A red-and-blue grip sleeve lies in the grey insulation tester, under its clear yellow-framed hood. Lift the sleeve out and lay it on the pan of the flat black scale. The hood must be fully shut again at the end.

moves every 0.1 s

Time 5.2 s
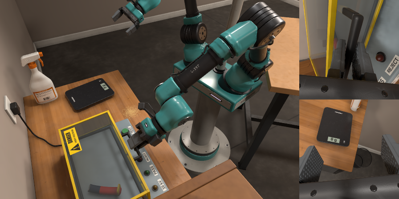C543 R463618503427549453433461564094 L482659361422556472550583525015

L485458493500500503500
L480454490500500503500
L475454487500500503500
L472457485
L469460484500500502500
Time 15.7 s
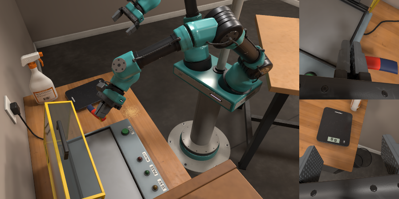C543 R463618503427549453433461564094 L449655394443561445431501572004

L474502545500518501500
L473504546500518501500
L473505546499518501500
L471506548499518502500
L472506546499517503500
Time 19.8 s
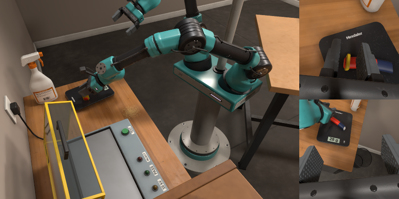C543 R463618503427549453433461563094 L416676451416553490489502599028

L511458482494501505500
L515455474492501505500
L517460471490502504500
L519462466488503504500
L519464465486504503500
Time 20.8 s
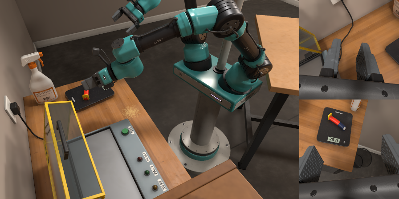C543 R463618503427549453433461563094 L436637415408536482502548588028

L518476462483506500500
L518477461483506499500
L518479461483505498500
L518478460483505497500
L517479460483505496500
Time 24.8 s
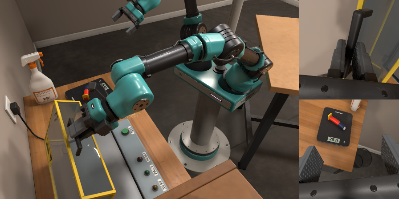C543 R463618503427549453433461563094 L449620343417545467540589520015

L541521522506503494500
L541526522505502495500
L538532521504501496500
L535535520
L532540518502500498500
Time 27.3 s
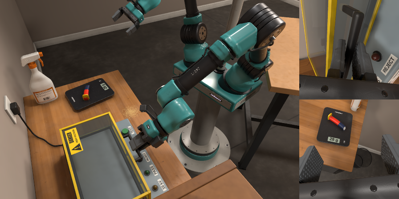C543 R463618503427549453433461563094 L484663361421554470549584525015

L498504502502500499512
L498502502
hold
hold
R500500500
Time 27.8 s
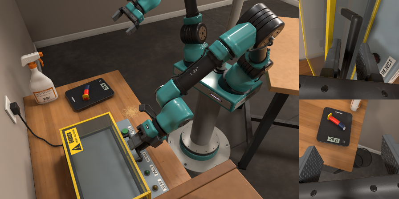C543 R463618503427549453433461564094 L483663362422555471549583526027

hold
hold
R500500500
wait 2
L509495503500500500540
L520489507500500500540
L530478510500500500540
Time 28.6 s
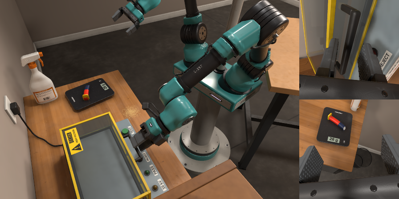C543 R463618503427549453433461563094 L488661363422555471549583526039

L535471513500500500540
L537464514500500500540
L536464513500500500537
L530468511
L522476508
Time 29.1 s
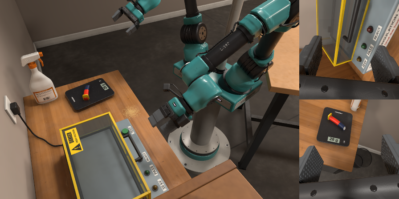C543 R463618503427549453433461563094 L506644370422555471549583526084

L511487505
L503496502
hold
hold
hold
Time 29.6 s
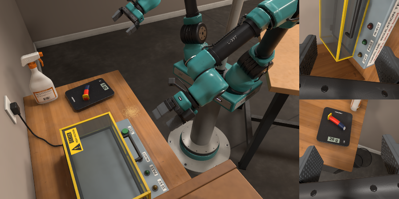C543 R463618503427549453433461563094 L509640371422555471549583526094

hold
hold
hold
hold
hold
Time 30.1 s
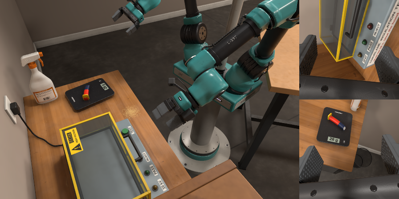C543 R463618503427549453433461563094 L509640371422555471549583526094

done
